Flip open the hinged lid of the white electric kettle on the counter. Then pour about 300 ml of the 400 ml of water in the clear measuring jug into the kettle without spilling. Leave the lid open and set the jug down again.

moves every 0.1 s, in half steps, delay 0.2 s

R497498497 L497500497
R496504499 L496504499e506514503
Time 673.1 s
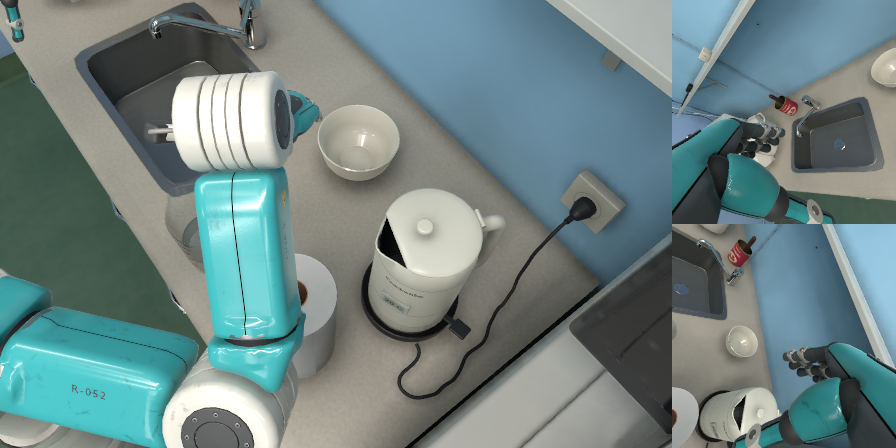C562 R488605325500600500526500597063t510492581i514569582m503570583r492570580l481569568e482605269 L425603367500600500474500403063t510508581i514431582m503430583r492430580l481431568e367581351

R496518499e502524507 L494518497e510542507
R496534496e502546513 L496534496e516568509
R497546497e502558513 L497548497e516580509
R496554499e501562511 L497556497e516582509
R496548499e501556511 L496548499e513574506
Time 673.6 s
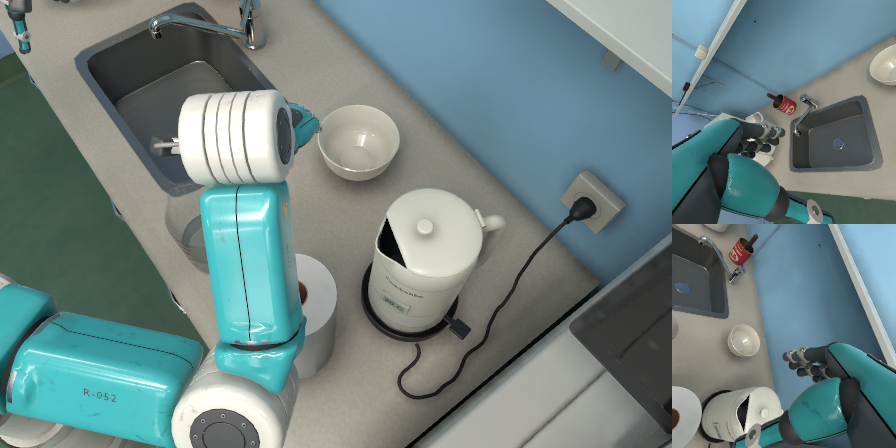C562 R488610325500600500526500597063t510492581i514569582m503570583r492570580l481569568e482610270 L425608366500600500474500403063t510508581i514431582m503430583r492430580l481431568e369588352

R496540496e501550511 L496540496e514564502
R496534496e502544513 L496536496e516562501
R496526496e503534511 L496526496e518556498
Re502518510 Le520536496
hold
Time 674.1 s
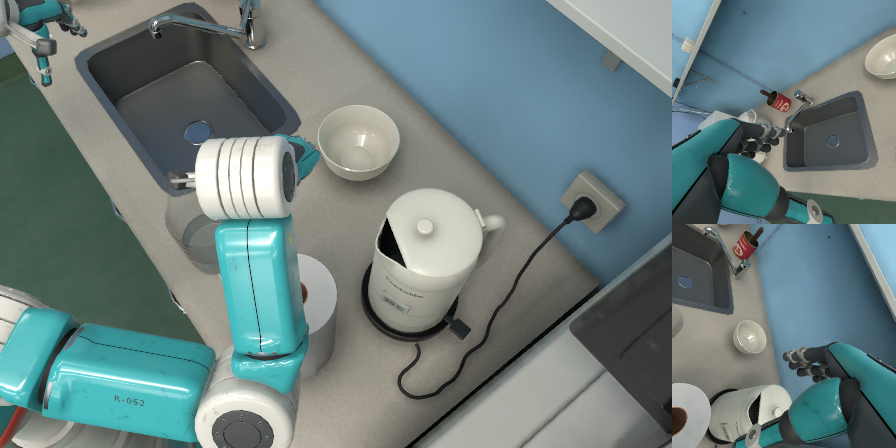C562 R488622325500600500526500597063t510492581i514569582m503570583r492570580l481569568e482625273 L425620367500600500474500403063t510508581i514431582m503430583r492430580l481431568e372607353

hold
hold
hold
hold
R500500500501502499500
R509504505506510500500
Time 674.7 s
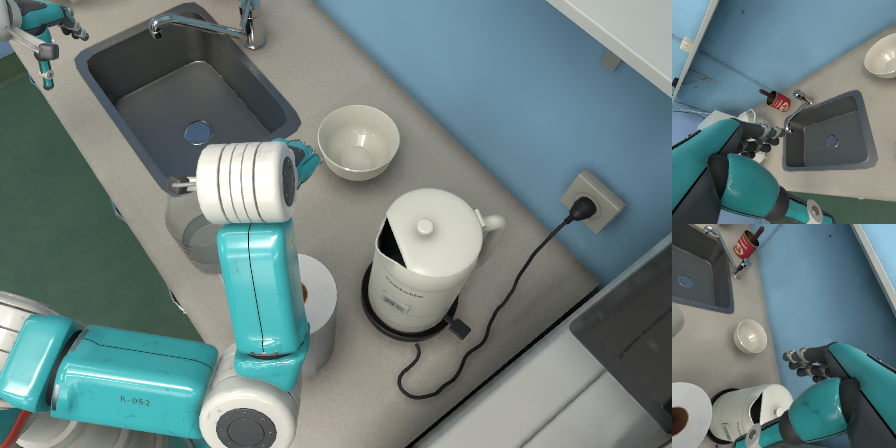C562 R488622325500600500526500597063t510492581i514569582m503570583r492570580l481569568e483627274 L425620366500600500474500403063t510508581i514431582m503430583r492430580l481431568e374611353

R525512511511520502500
R545522519517532502500
R562532524521546500500e494542513
R576542526524554497500e490552520
R585552523525560496500e484558521
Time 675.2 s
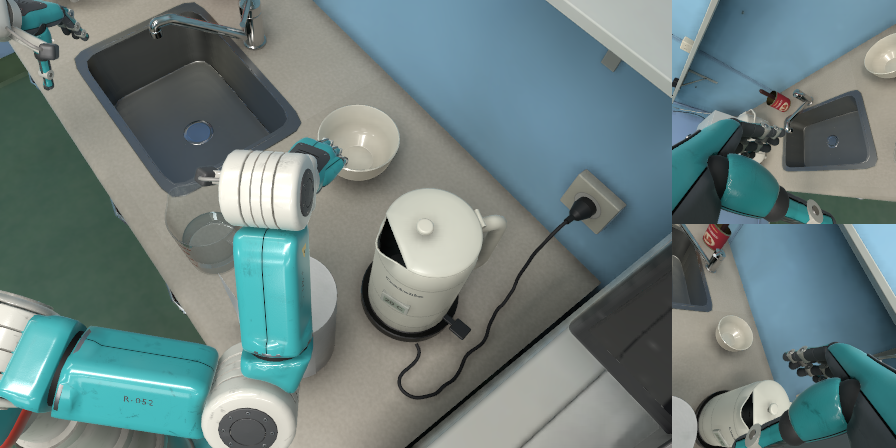C562 R495626329500600509542492590063t510492581i514569582m503570583r492570580l481569568e482630274 L425620366500600500474500403063t510508581i514431582m503430583r492430580l481431568e374611353

R586562518521564492500e480560522
R581570511516562488500e476560527
R570574506512558481500e470560530
R555572504507552477500e468554530
R540566504503542476500e466548531
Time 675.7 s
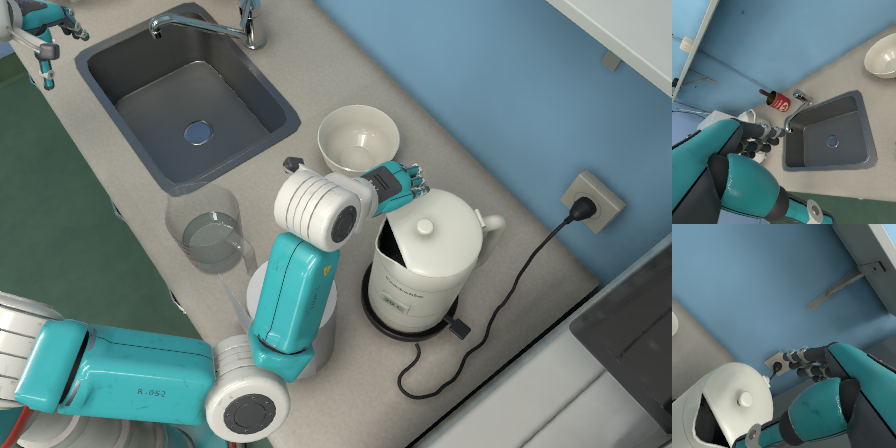C562 R518641334515596524581474553063t510492581i514569582m503570583r492570580l481569568e478645280 L425620367500600500474500403063t510508581i514431582m503430583r492430580l481431568e374612353

R523556504499532477500e468540530
R512544505496524478500e470532527
R504532504495518482500e477524522
R500520503496510486500e484514518
R497508500498504493500
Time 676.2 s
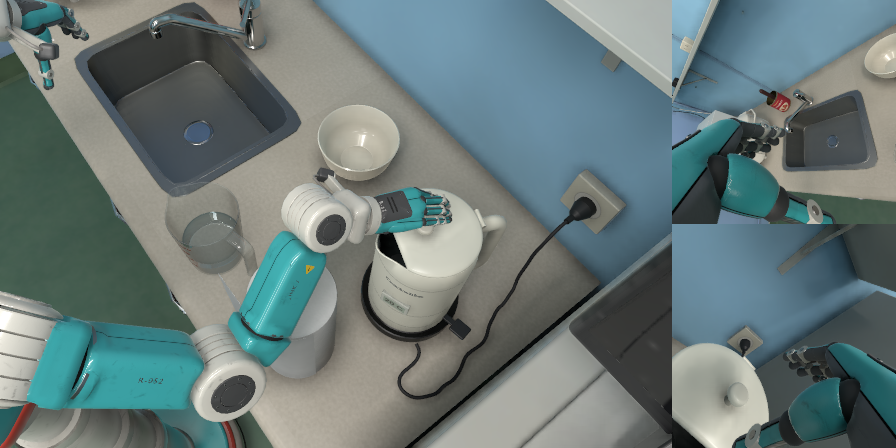C562 R527656336540590516586457527063t510492581i514569582m503570583r492570580l481569568e469657286 L425620367500600500474500403063t510508581i514431582m503430583r492430580l481431568e374611353

R496500499500502497500
hold
R497498497
hold
hold
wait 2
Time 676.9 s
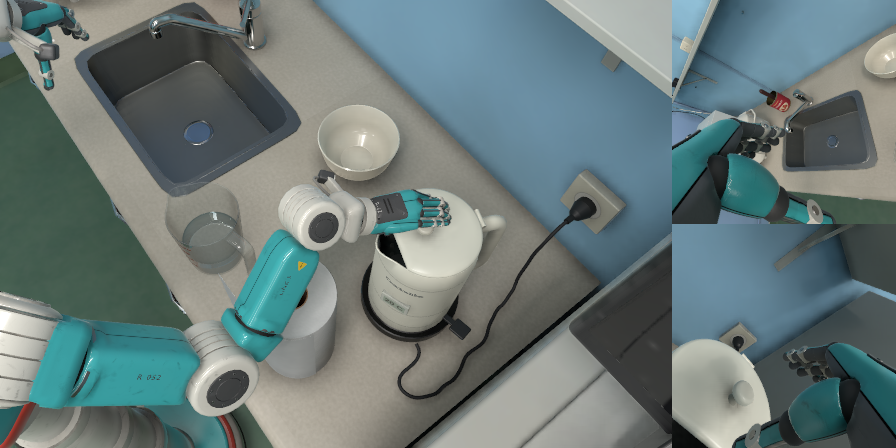C562 R527658337545588513585453524063t510492581i514569582m503570583r492570580l481569568e467659288 L425620367500600500474500403063t510508581i514431582m503430583r492430580l481431568e374611353

R493496496
hold
hold
R496498496
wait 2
R499508499501500493500
R499518499504498487500
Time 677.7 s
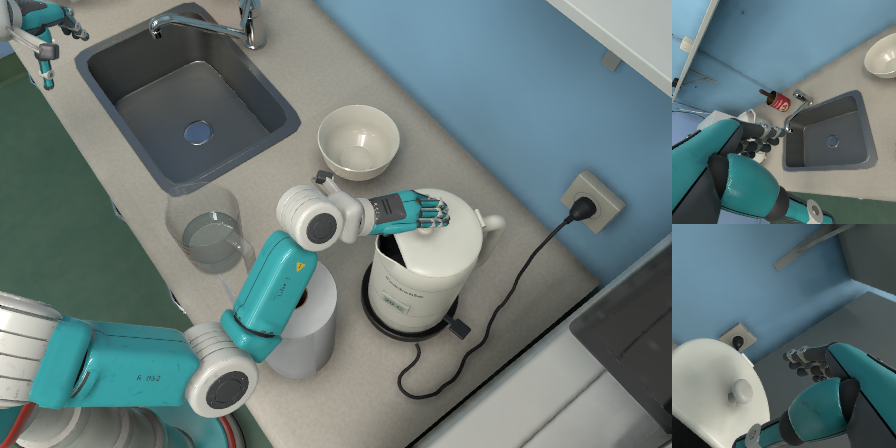C562 R527658336545588513585453524063t510492581i514569582m503570583r492570580l481569568e467660288 L425620367500600500474500403063t510508581i514431582m503430583r492430580l481431568e374611353

R499528499505498483500
R499530499506498481500
R501524501504498487500
R504516501
R504508501
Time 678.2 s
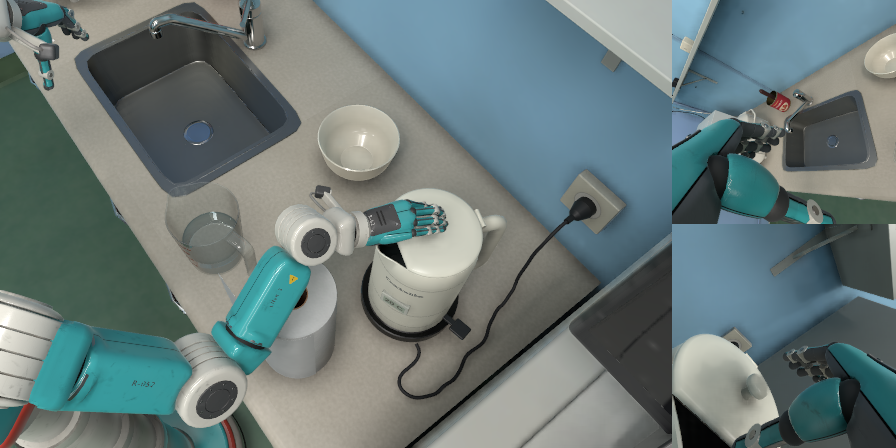C562 R527664337555582517578442524063t510492581i514569582m503570583r492570580l481569568e463663285 L425620366500600500474500403063t510508581i514431582m503430583r492430580l481431568e374611353

R503504500
R501504499
R500506497
R499508499
R497510497
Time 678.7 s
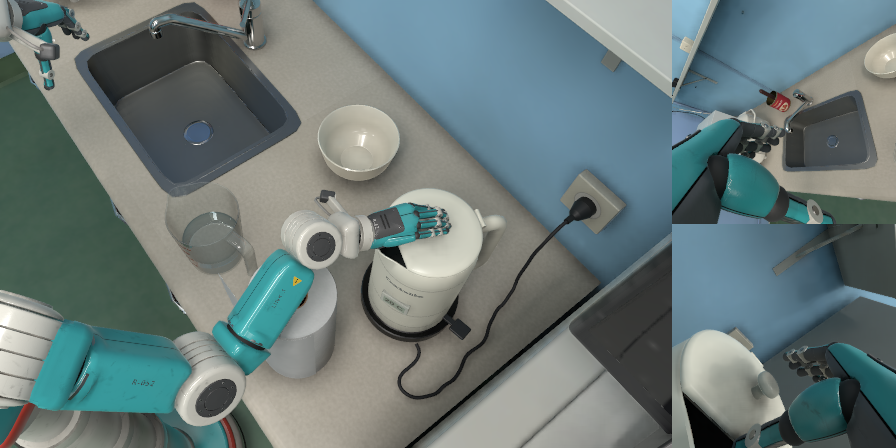C562 R529666337556581517578442524063t510492581i514569582m503570583r492570580l481569568e463663286 L425620367500600500474500403063t510508581i514431582m503430583r492430580l481431568e374611353

R497510497
R499508499
hold
hold
hold
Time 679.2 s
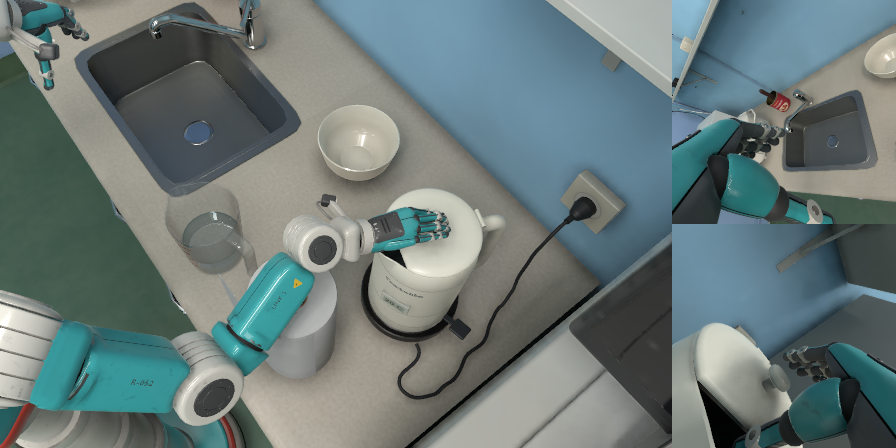C562 R530669337556581517578442524063t510492581i514569582m503570583r492570580l481569568e462664286 L425620367500600500474500403063t510508581i514431582m503430583r492430580l481431568e374611353

R496500496t500505501i500495501m500495500r500495500l500496502
R496502496
R497504497t500506500i500494500m500495500r500495500
R497506497499500501500t500505500i500496500m500495500r500495500
R496506499500500503500t500505500i500496500m500495500r500495500l500497501
R496506499500500503500t500506500i500495500m500495500r500495500l500488503
R497506497500500503500t500506500i500501500m500495500r500495500
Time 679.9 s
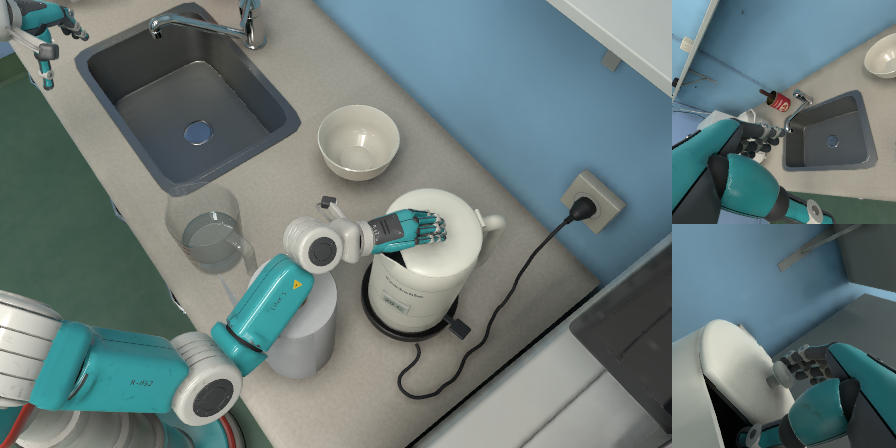C562 R529670337555582517578442524055t510498582i514562583m503564583r492564580l481565570e462664286 L425620367500600500474500403063t510508581i514431582m503430583r492430580l481431568e374611353

R497506497t500503500m500495500r500495500l500491501
R497504497499500501500t500499500m500495500r500495500l500495500
Rt500502500i500498500m500499500r500497500l500502500
Rt501515499i500490501m500497500r500499500l500504500
Rt502527495i499483501m500494499
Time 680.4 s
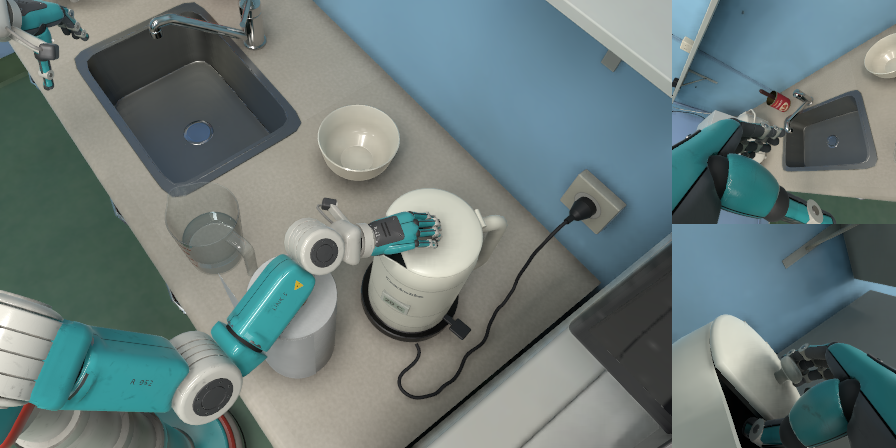C562 R529672337554583516579444524048t510504582i514565582m503558583r492556580l482552572e462664286 L425620366500600500474500403063t510508581i514431582m503430583r492430580l481431568e374611353

Rt502533491i499479500m500490498
Rt502530491
Rt503531490i499477499m501489498r500497500l500498500
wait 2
R496494499499500504500
R496490499498500509500
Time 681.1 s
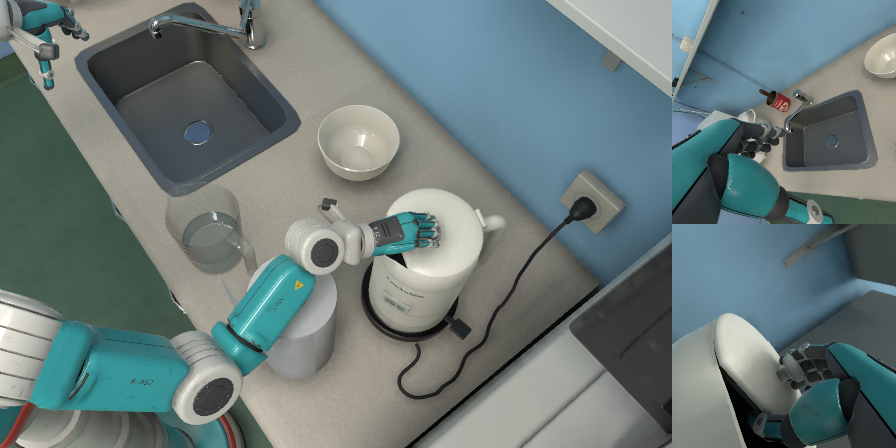C562 R529672337553583516579444524040t510509582i515562582m502555582r492553580l482554572e462664286 L425620367500600500474500403063t510508581i514431582m503430583r492430580l481431568e374611353

R496488499496500510500
R496488499496500513500
R496492499495500514500
R497494497496500513500
R497498497498500509500
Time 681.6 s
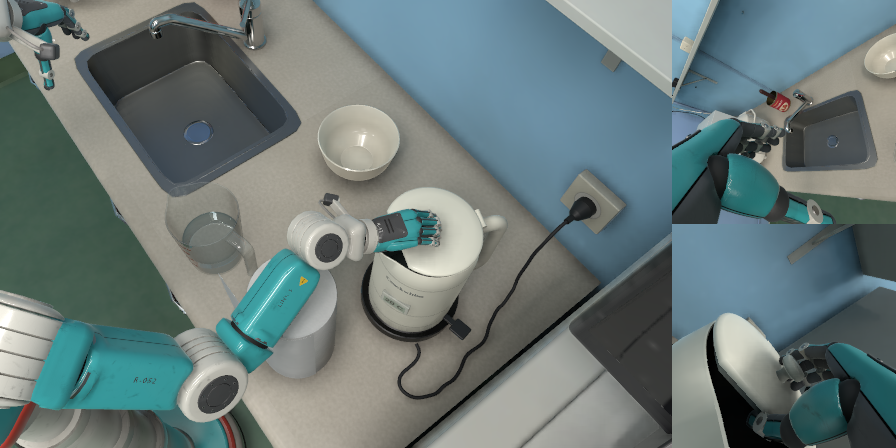C562 R529671337548587514583450525040t510509582i515562582m502555582r492552580l482554572e463663287 L425620366500600500474500403063t510508581i514431582m503430583r492430580l481431568e374611353

hold
hold
R497498497t501524494i498483500m501493500
R499496499t500509499i499494501m500497500
R499492499t500499500i500501500m500501500r500501500l500501500
R499488499t500497500i500503500m500503500r500504500l500502500
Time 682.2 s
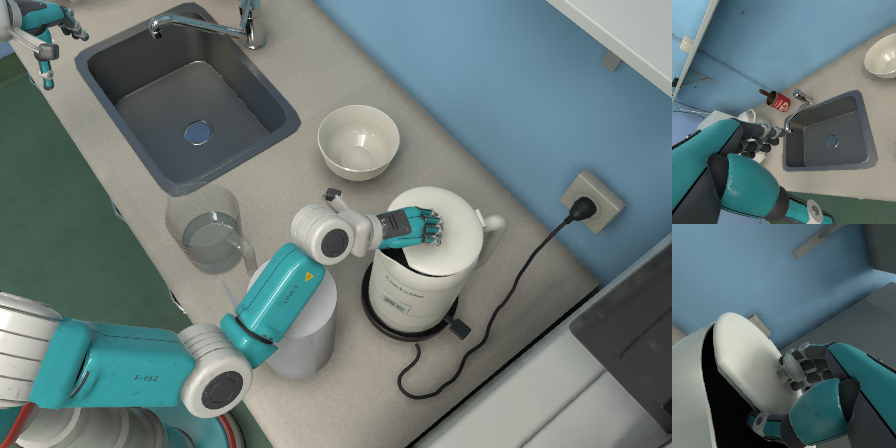C562 R529670337543589513585455526041t510509582i515563582m502556582r492552580l482554572e465661288 L425620367500600500474500403063t510508581i514431582m503430583r492430580l481431568e374611353

R501486499t500496500i500504500m500505500r500506500l500504500
R501484499t500493500m501506501r500508500l500507499
R501484499t500494500i499500501l500506499
R503484500501500499500i499496501m501501501
R503484500503500494500t499500500i499493501
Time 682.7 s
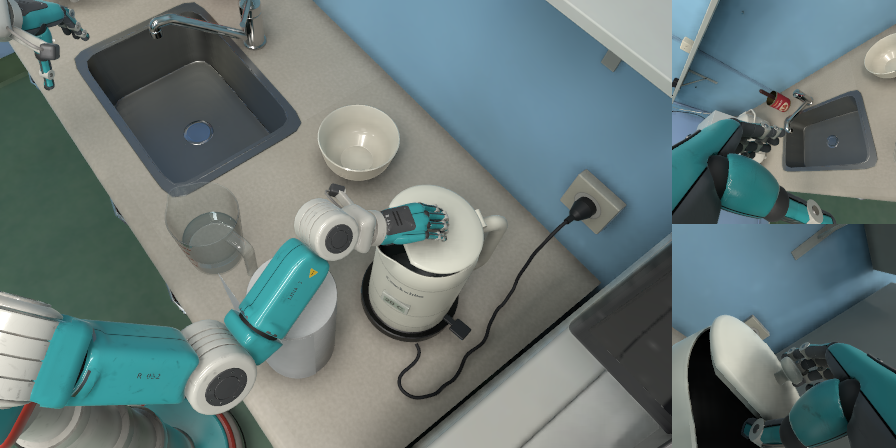C562 R530668338542590513586456526052t510502582i515568582m502560582r492558580l481558572e466660289 L425620367500600500474500403063t510508581i514431582m503430583r492430580l481431568e374611353

R503480500504500490500t500502500m500498500
R503476500505500483500t500504500
R503472500506500476500
R504466498508500473500t500505501
R506460500508500470500t500504501
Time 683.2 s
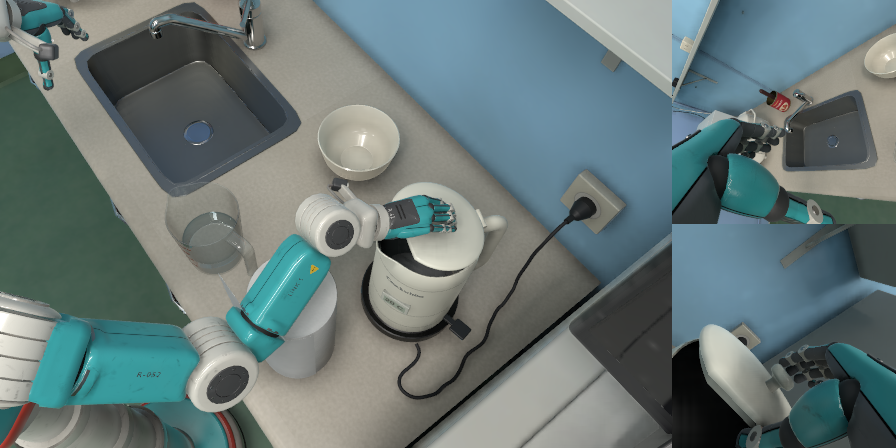C562 R532663338548586515583449525054t510497582i514561583m502561583r492561580l481562571e467659289 L425620366500600500474500403063t510508581i514431582m503430583r492430580l481431568e374611353

R509456502508500470500
R511454502510500471500
R516454503508500473500t500502500
R520454505507500474500t500500499
R526456507509500475500t500499500
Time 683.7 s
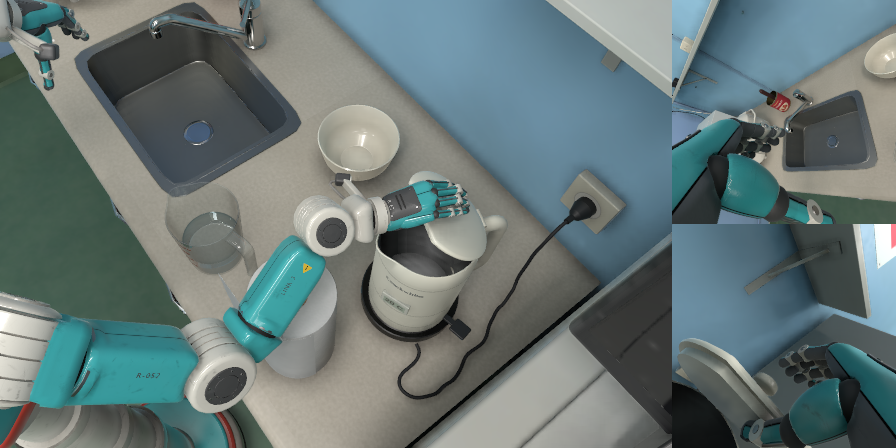C562 R535653339568570521567429520049t510502582i514561583m502561583r492561580l481562571e466660289 L425620366500600500474500403063t510508581i514431582m503430583r492430580l481431568e374611353

R529462507507500477500
R529468507506500481500t500499500
R527474506505500486500
R523480504504500490500
R519486503502500491500
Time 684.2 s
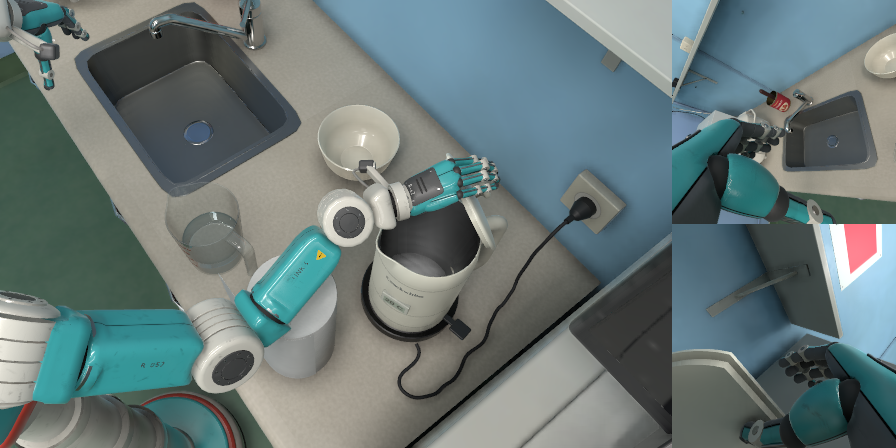C562 R543643342581553524551415515050t510501582i514561583m502561583r492561580l481562571e468656294 L425620367500600500474500403063t510508581i514431582m503430583r492430580l481431568e374611353

R514490502
R509492502
R504492498501500499500
R500494497
hold
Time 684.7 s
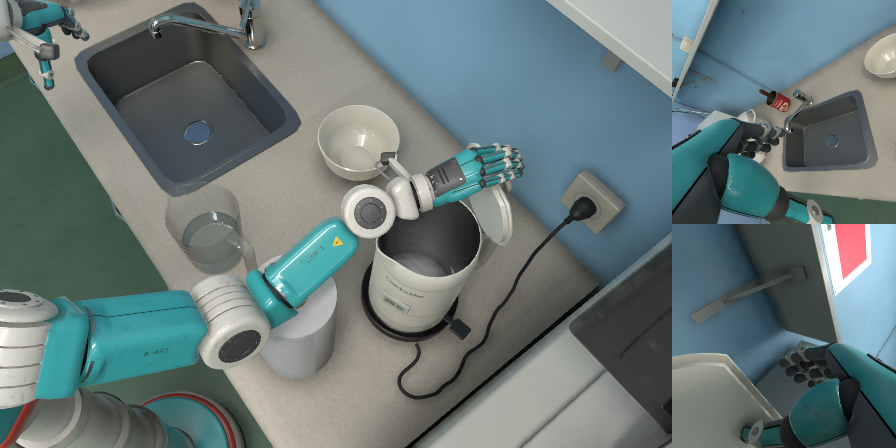C562 R549640344584548525546412514050t510501582i514561583m502561583r492561580l481562571e470652299 L425620367500600500474500403063t510508581i514431582m503430583r492430580l481431568e374611353

hold
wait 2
Rt500502501
R494496495
Rt500503501
Rt500503500
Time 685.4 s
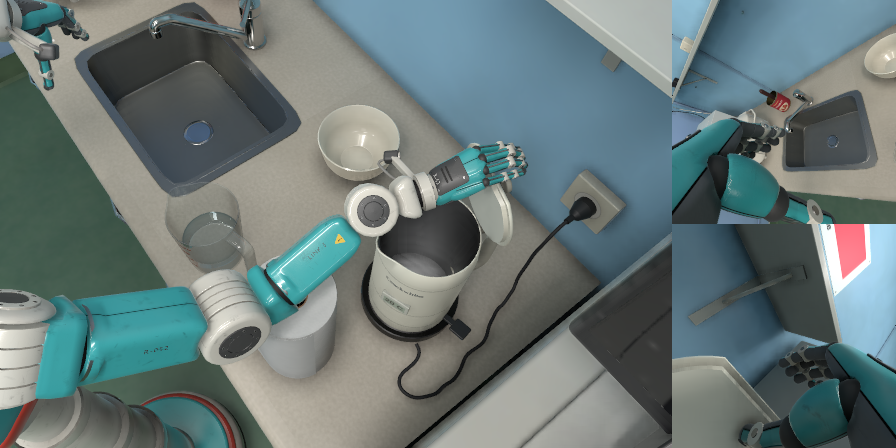C562 R550639344584547526545412514051t510500582i514561583m502561583r492561580l481562571e470651300 L425620367500600500474500403063t510508581i514431582m503430583r492430580l481431568e374611353

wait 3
R487496496499502501500t500493499i500509499m500509500r500509500l500506497
R474496498499504504500t500491499
R455496502499506510500l500506497e490518493
R438498503498510514500e483522498
R422504505497514519500e472526510
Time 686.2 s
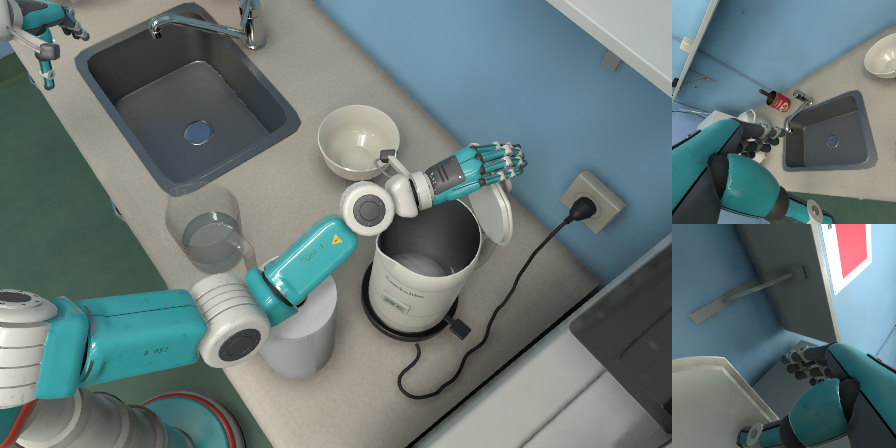C562 R548639344584549524547413513062t510496582i514568582m502567583r492568581l482566569e470653299 L425620367500600500474500403063t510508581i514431582m503430583r492430580l481431568e374611353

R414512509498518523500t500501500e464526525
R416522510497520527500t500501500e459522533
R423530508497522530500
R431540508497522530500
R435546509497522530500
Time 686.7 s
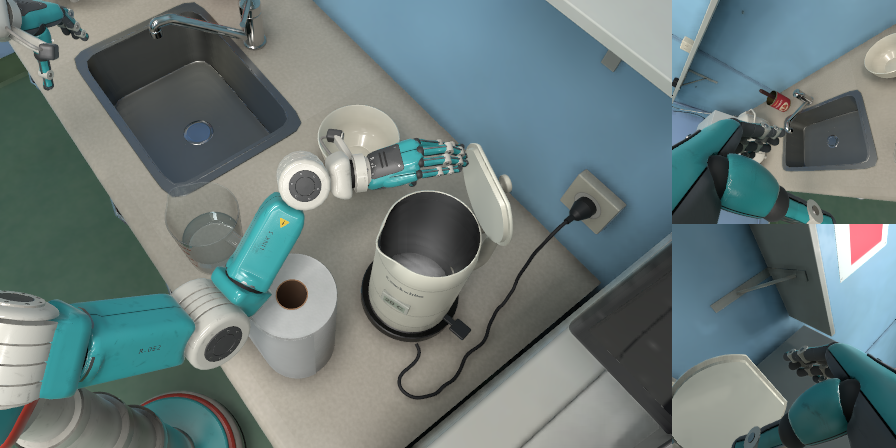C562 R529642346576563513563423508063t510492581i514570582m502570583r492570580l481569568e462660302 L425620367500600500474500403063t510508581i514431582m503430583r492430580l481431568e374612353

R438550509496522529500
R438550509494522530500
R439550507496522531500e477496522
R439550507497522530500e491494516
R441550506497524530500e491494516
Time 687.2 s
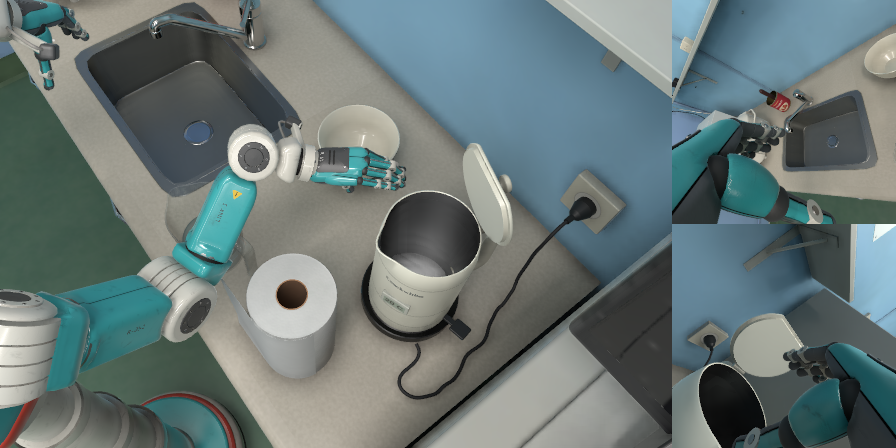C562 R513655348558582497582442495063t510492581i514570582m502570583r492570580l481569568e451662310 L425620367500600500474500403063t510508581i514431582m503430583r492430580l481431568e374611353

R439550507497524530500e481492524
R439550507497522530500
R439552507496522529500
R439552507494522530500
R439550507496522531500
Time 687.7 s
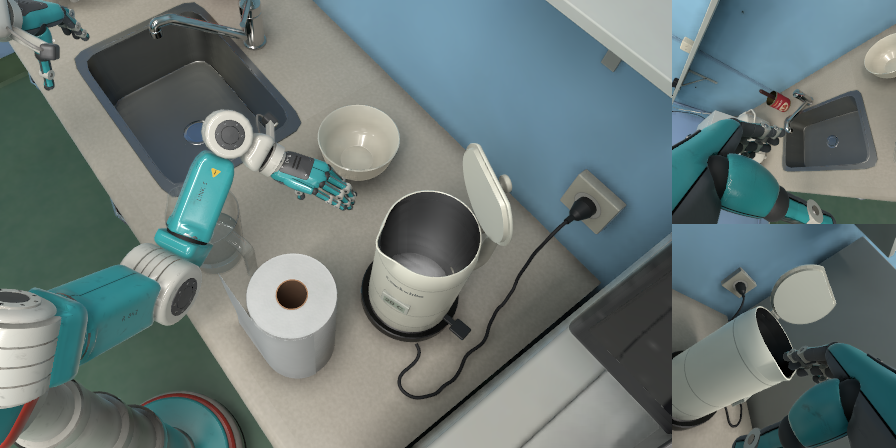C562 R497669351532594485591466479063t510492581i514570582m502570583r492570580l481569568e446662314 L425620366500600500474500403063t510508581i514431582m503430583r492430580l481431568e374611353

R439548505497522530500
R442546502497522530500
R443542500497522530500e492484517
R446536497497522530500e501486514
R450530493497522530500
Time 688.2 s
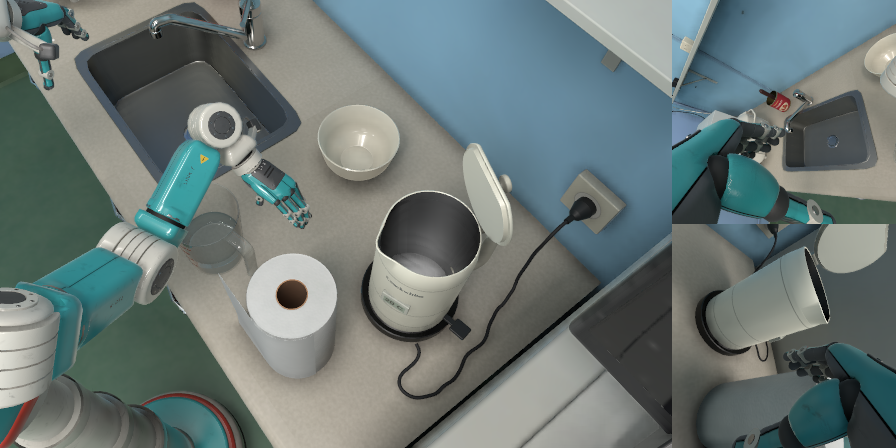C562 R482683353502598478591489461063t510492581i514570582m502570583r492570580l481569568e439659320 L425620367500600500474500403063t510508581i514431582m503430583r492430580l481431568e374611353

R453524493496520529500
R459518492497518524500
R466514490498514520500
R475510491499510513500
R484506494499506507500
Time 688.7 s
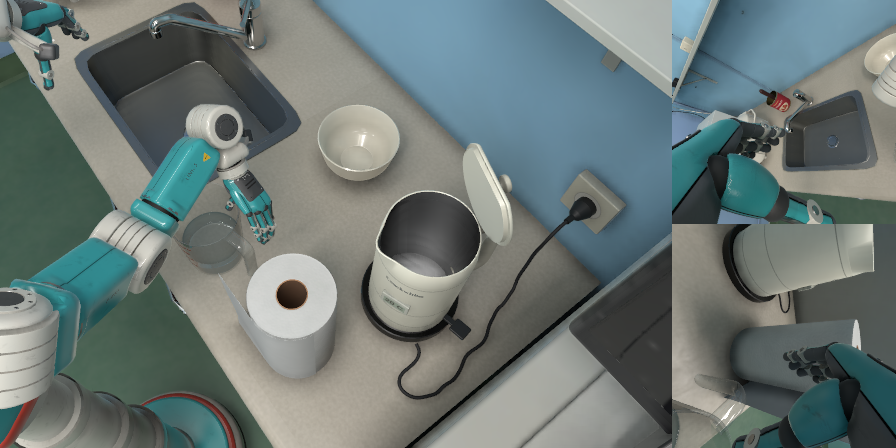C562 R469691352473594478583510444063t510492581i514570582m502570583r492570580l481569568e437657323 L425620367500600500474500403063t510508581i514431582m503430583r492430580l481431568e374611353

R491502495
hold
hold
hold
hold
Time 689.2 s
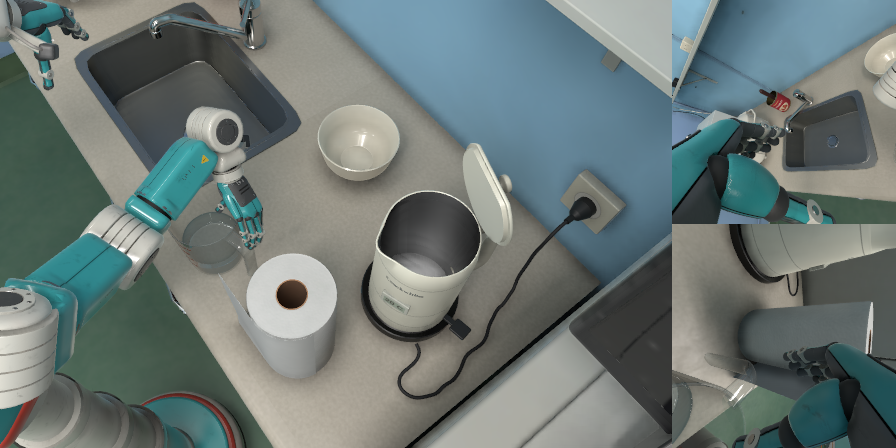C562 R465693352466592479579515440063t510492581i514570582m502570583r492570580l481569568e435656323 L425620367500600500474500403063t510508581i514431582m503430583r492430580l481431568e374611353

hold
R498498496
Re500490508
hold
R498496496501500501500
hold
R498498496
R496502496
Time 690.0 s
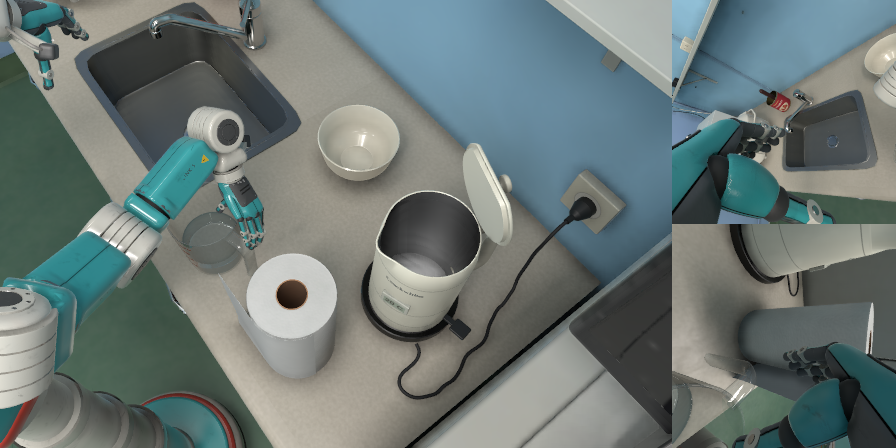C562 R466692352466592479579516440063t510492581i514570582m502570583r492570580l481569568e435656324 L425620367500600500474500403063t510508581i514431582m503430583r492430580l481431568e374611353

R497506494
R495516493
R494526492e512504495
R494530492e515504495
R494528492e514502496
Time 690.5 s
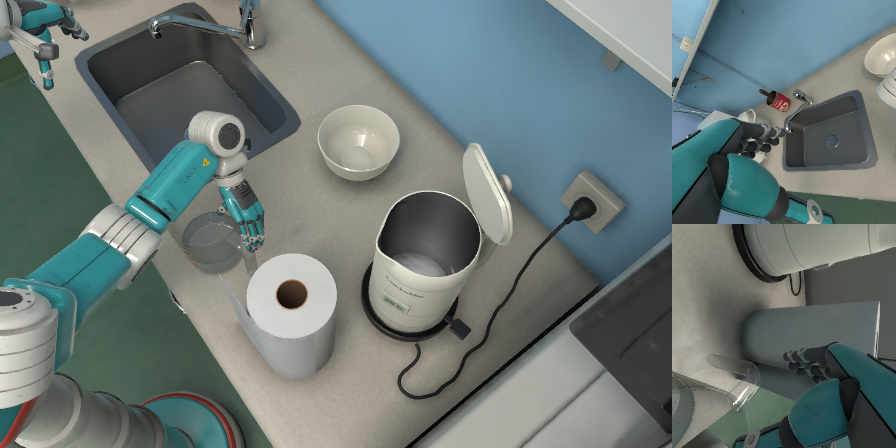C562 R465695351466592479579516440063t510492581i514570582m502570583r492570580l481569568e435656323 L425620367500600500474500403063t510508581i514431582m503430583r492430580l481431568e374611353

R493526493e511498499
R493524493e510496501
R495522493e510494504
R495520493e510494504
R494516495e510494504
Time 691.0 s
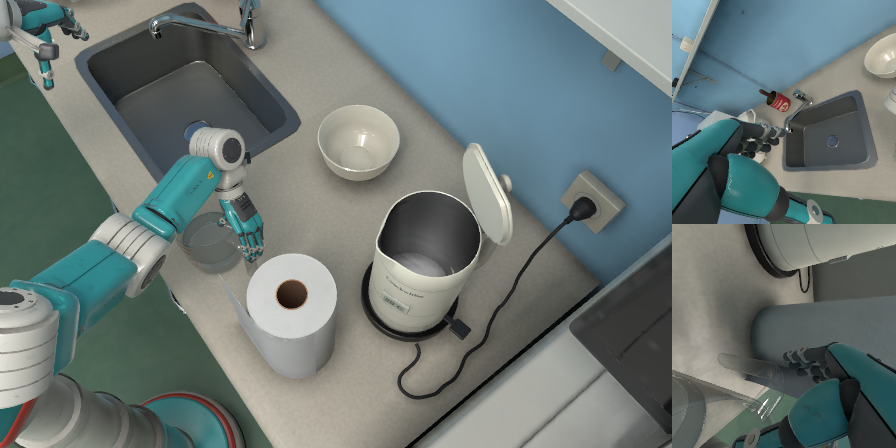C562 R465703350466591479579516440063t510492581i514570582m502570583r492570580l481569568e437658321 L425620367500600500474500403063t510508581i514431582m503430583r492430580l481431568e374611353

R494510495e510494504
R497504494e509492505
R497500494e506494505
hold
hold
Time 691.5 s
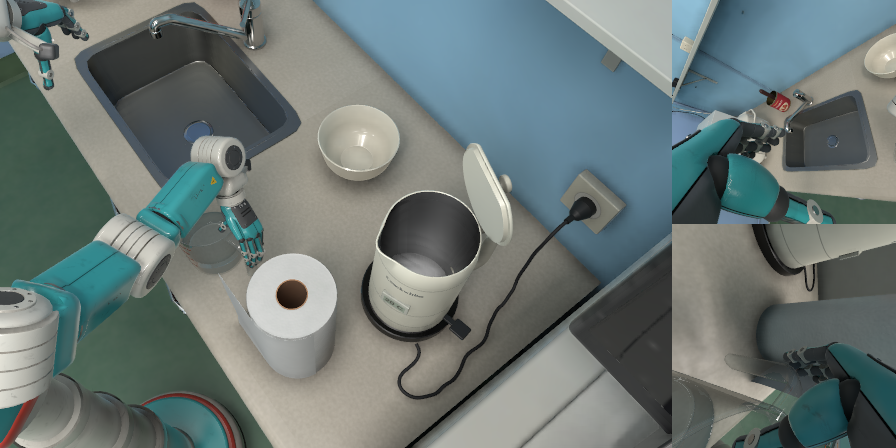C562 R464707350466592479579516440063t510492581i514570582m502570583r492570580l481569568e439658321 L425620367500600500474500403063t510508581i514431582m503430583r492430580l481431568e374611353

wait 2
Rt500507501i500495501m500495500r500495500l500496502
Rt500509501
Ri500494501r500495500
Rt500506500i500495500m500495500r500495500
Rt500506500m500495500r500495500l500497502
Rt500506500i500497500r500495500l500488503
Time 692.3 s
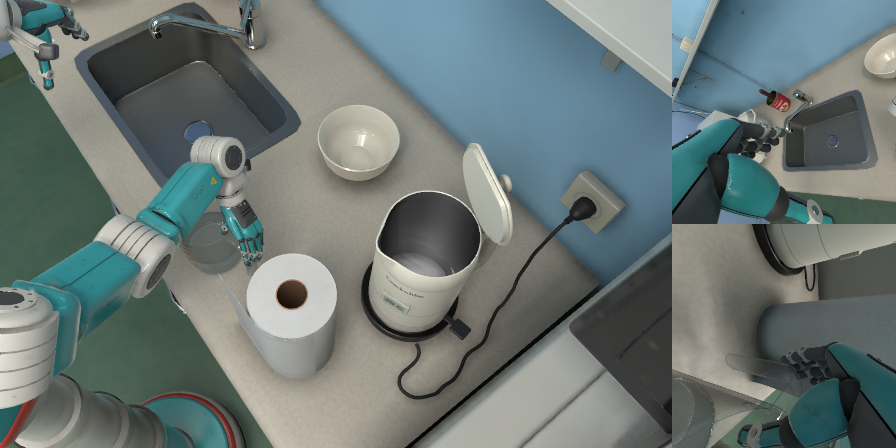C562 R464707350466592479579516440055t510500582i514565583m502565583r492565580l481565569e439658321 L425620367500600500474500403063t510508581i514431582m503430583r492430580l481431568e374611353

Rt500507500i500502500m500495500r500495500
Rt500502500i500499500m501500500r500496500l500493501
Rt501513499i500493501m500496500l500502500
Rt502525494i500485500m500492499
Rt503533489i500480499m500488499
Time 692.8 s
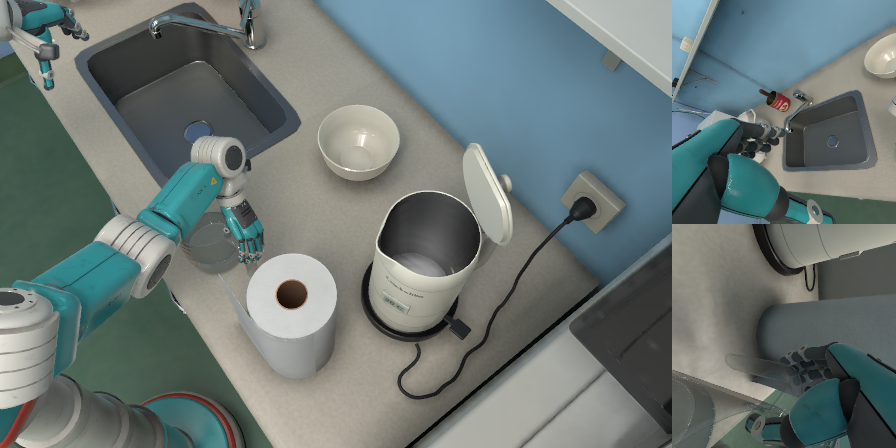C562 R464707350466592479579516440046t510507582i514563583m502561583r492558580l482554572e439658321 L425620367500600500474500403063t510508581i514431582m503430583r492430580l481431568e374611353

Rm500488498
Rt503531489i499478498m501486498r500497500l500498500
hold
Rt503531488
Rr500495500
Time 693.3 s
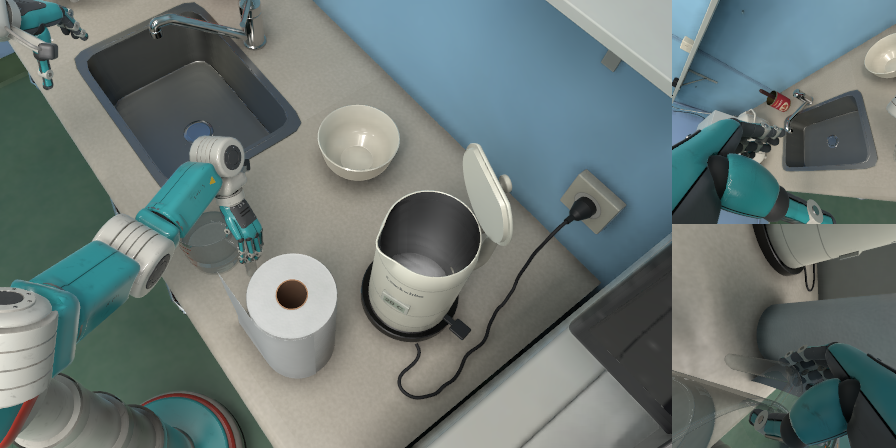C562 R464707350466592479579516440041t510510582i514561583m502561583r492557580l482557572e439658321 L424620367500600500474500403063t510508581i514431582m503430583r492430580l481431568e374611353

hold
hold
R500494494
R500492494500502500500i499478497m500486498r501499499
R498486496501502499500
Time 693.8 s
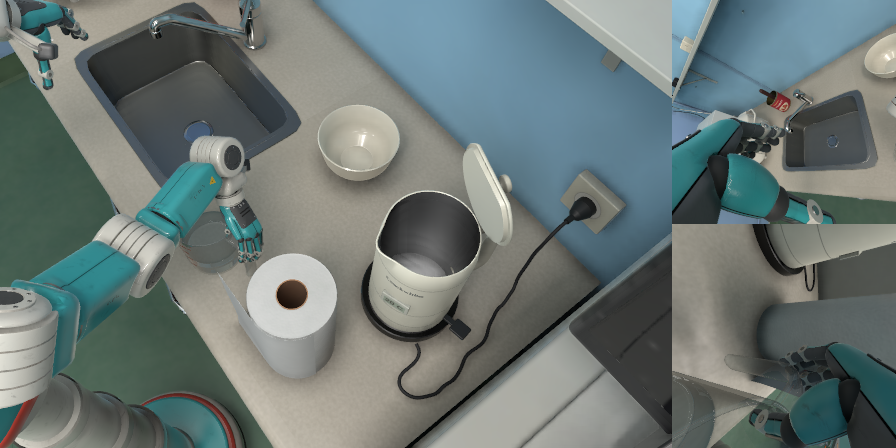C562 R464707350466592479579516440041t510511582i514561583m503561583r491554581l481555572e439658321 L424620367500600500474500403063t510508581i514431582m503430583r492430580l481431568e374611353

R497480494504502498500e504504496
R497472494504504498500r501498500e503506494
R497468494504504498500
R493462496504502498500t498530489i501476498e485500505
R493454496504502498500e471494511
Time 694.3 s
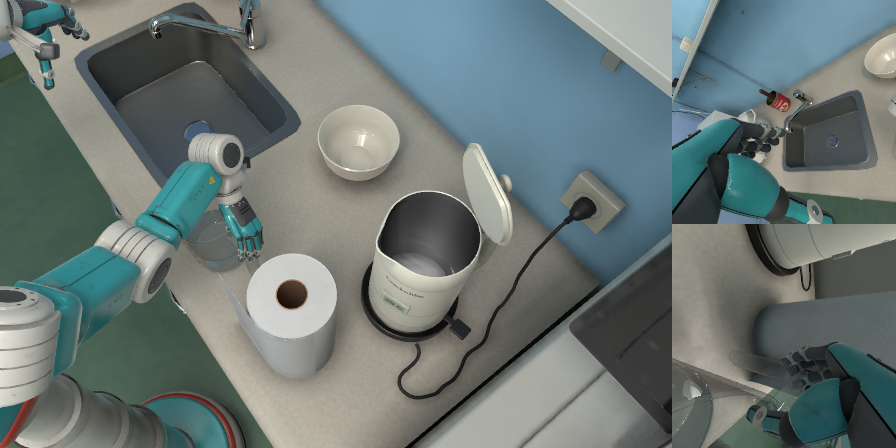C562 R464704350467592480578515439041t514511582i513562582m502561583r491554580l481555572e439660320 L425620367500600500474500403063t510508581i514431582m503430583r492430580l481431568e374611353

R493454493t494530489i501475498r501500500e467490516
R493462493503502500500e472488516
R493472493503502500500t495530488i500476498r501499500e481488512
R496480496m502486498r501497500e491490510
Re499492507
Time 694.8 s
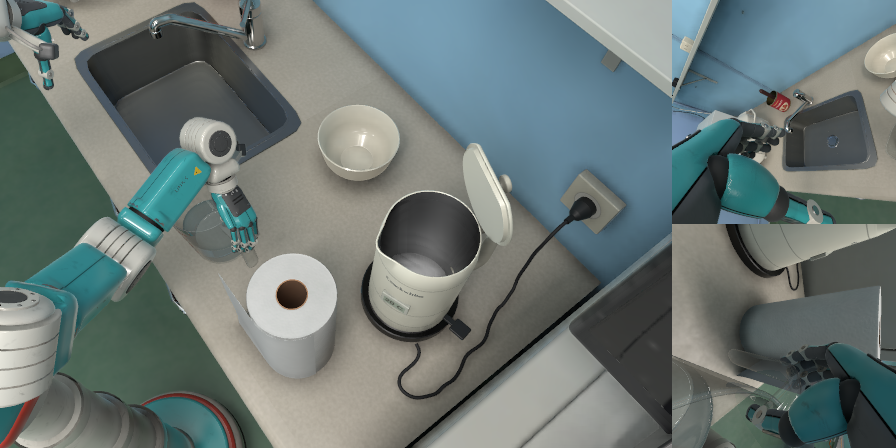C562 R463695349468593483577515438041t513511582i514562582m502561583r492554580l481555572e432660321 L424620367500600500474500403063t510508581i514431582m503430583r492430580l481431568e374611353

hold
R498494496
hold
hold
Rt496530488r501498500 E493492
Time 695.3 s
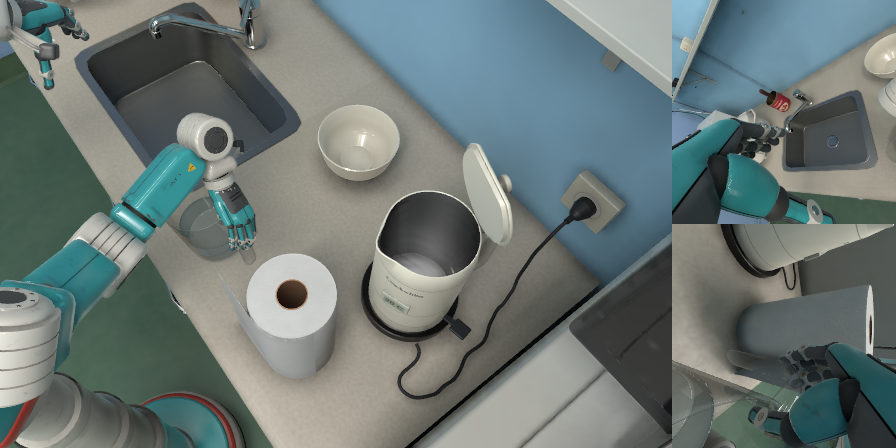C562 R463693349469593483577514437041t511511582i515562583m503561583r492554580l481555572e430659322 L425620367500600500474500403063t510508581i514431582m503430583r492430580l481431568e374611353

E473472
R497496497 E452449
Rm500485498r501496499 E443439
E454451
hold
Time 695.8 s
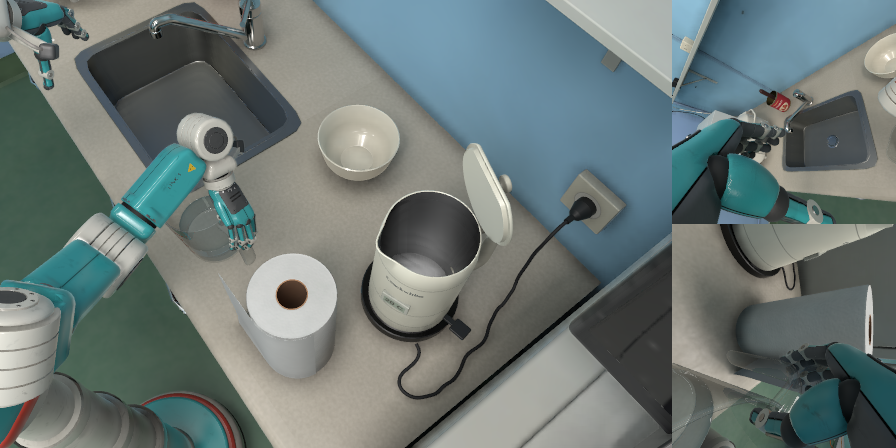C562 R463693349469593483577514437041t510511582i515562583m503562583r492554581l481555572e430659322 L425620367500600500474500403063t510508581i514431582m503430583r492430580l481431568e374611353

Rt500530489r501498500
hold
hold
hold
hold
